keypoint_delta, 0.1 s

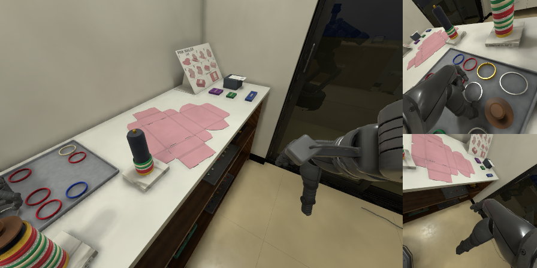R 194 288 216, 0 100 0, 0 0 100, 96, tips 15 -12 123, 21 106 124, 4 106 125, -13 107 122, -28 104 102. L -542 439 221, 8 98 -16, -89 0 -45, 37, tips 15 -11 113, 15 -83 114, 6 -43 74, -10 -40 66, -21 -39 60. Base. Camera 1266, 0 60 80, 100 0 0

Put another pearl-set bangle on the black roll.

R500500500500500500500500500 L501504501503499501495499497t500500500i499500500m500500501r499500500l501500501 B500500500
